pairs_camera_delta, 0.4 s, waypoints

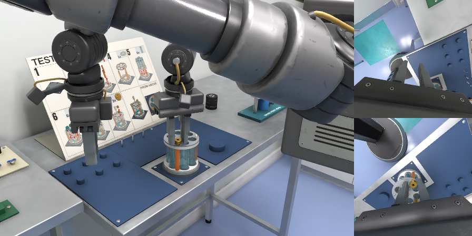R 3 51 854, -1 91 41, -93 14 -34, 24. L -167 70 678, -1 91 41, -14 -41 90, 29. Base. Camera 492, 1 -91 -42

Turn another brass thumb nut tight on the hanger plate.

R: position x=+0 y=-1 z=+0 rotation rx=+0.3 ry=-28.7 rz=-13.1 grip=-24 | L: position x=+0 y=+0 z=+0 | base forward=+0 left=+0 turn_left=+0.0
